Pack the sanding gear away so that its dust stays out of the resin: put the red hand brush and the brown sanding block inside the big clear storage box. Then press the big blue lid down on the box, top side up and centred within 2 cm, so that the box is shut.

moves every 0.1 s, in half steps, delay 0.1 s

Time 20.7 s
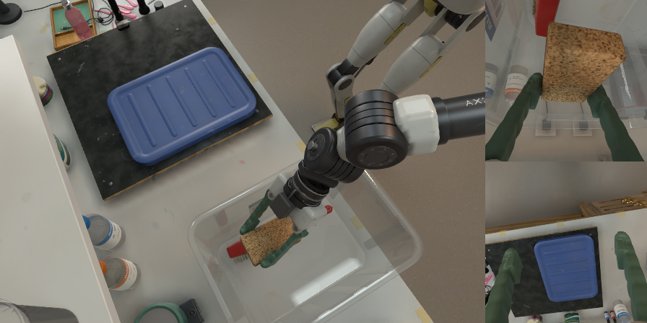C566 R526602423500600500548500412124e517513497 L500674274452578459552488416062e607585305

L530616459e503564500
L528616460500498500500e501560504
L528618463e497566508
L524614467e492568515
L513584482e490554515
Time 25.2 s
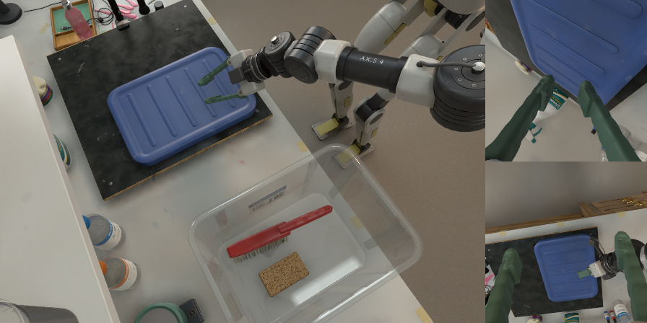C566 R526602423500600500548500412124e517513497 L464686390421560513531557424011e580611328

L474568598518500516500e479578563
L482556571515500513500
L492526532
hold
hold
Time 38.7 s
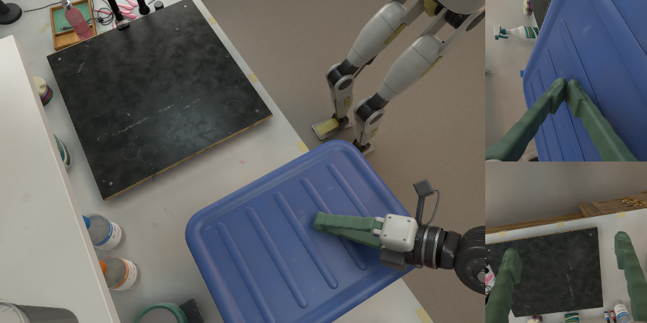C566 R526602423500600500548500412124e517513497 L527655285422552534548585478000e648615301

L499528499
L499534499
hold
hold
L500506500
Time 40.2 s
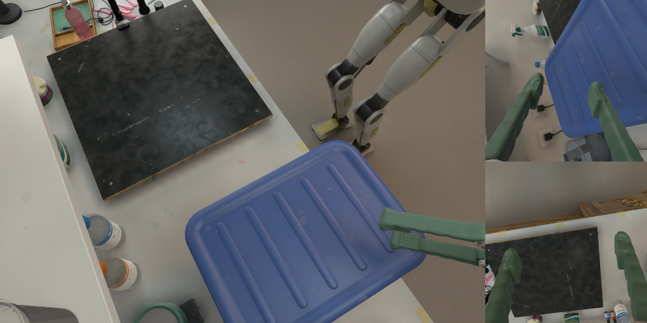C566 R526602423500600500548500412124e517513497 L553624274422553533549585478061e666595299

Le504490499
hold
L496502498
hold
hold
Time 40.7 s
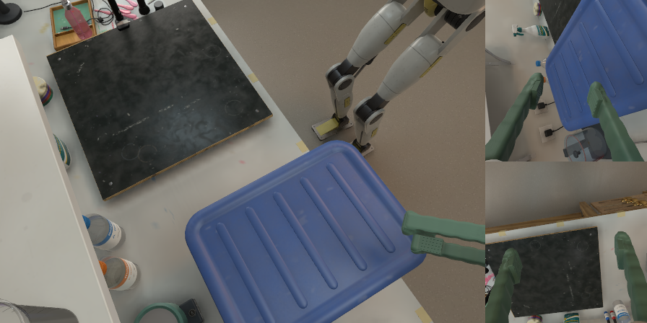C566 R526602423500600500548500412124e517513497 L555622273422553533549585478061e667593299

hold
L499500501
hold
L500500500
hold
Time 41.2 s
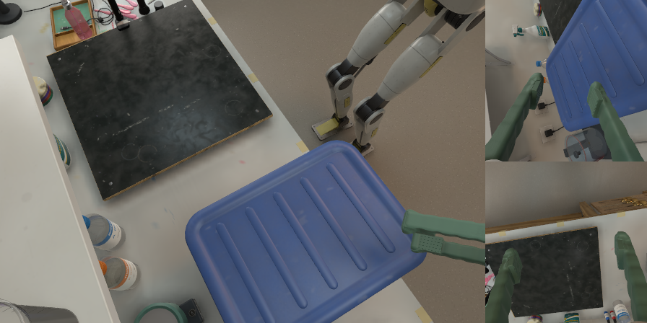C566 R526602423500600500548500412124e517513497 L555622273422553533549585478061e667593299

hold
L500500500
hold
hold
hold
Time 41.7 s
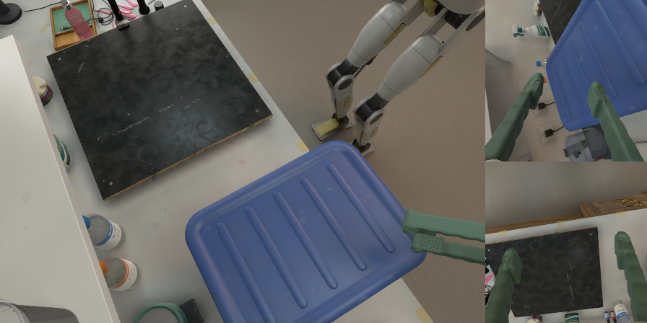C566 R526602423500600500548500412124e517513497 L555622273422553533549585478061e667593299

hold
hold
hold
hold
hold
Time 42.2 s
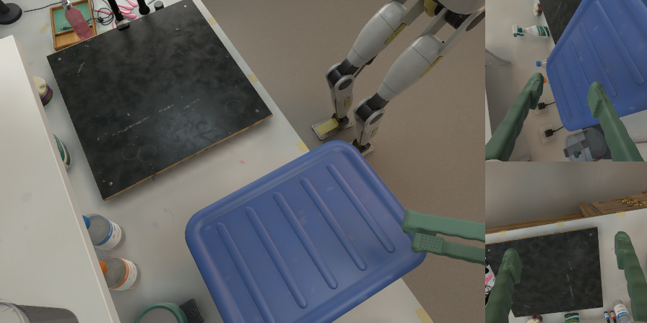C566 R526602423500600500548500412124e517513497 L555622273422553533549585478061e667593299

done
